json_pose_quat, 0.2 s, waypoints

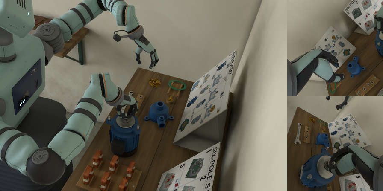R 469 23 186, -2 -1 -100, 76 65 -2, 17, tips 13 24 104, 20 53 105, 5 53 105. L 481 243 267, 0 1 -100, -99 14 0, 38, tips 13 -14 104, 20 -65 105, 6 -65 105. Base. Camera 651 -682 938, -13 73 -67, 97 24 8
{"right": {"position": [0.469, 0.023, 0.186], "rotation": [0.008, -0.416, -0.909, 0.009], "gripper": 0.017, "thumb": [0.013, 0.024, 0.104], "index": [0.020, 0.053, 0.105], "middle": [0.005, 0.053, 0.105]}, "left": {"position": [0.481, 0.243, 0.267], "rotation": [0.003, -0.657, 0.754, 0.002], "gripper": 0.038, "thumb": [0.013, -0.014, 0.104], "index": [0.020, -0.065, 0.105], "middle": [0.006, -0.065, 0.105]}, "base": [0.000, 0.000, 0.000]}

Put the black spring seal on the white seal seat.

{"right": {"position": [0.469, 0.023, 0.181], "gripper": 0.002, "thumb": [0.014, 0.037, 0.101], "index": [0.019, 0.047, 0.103], "middle": [0.005, 0.047, 0.103]}}
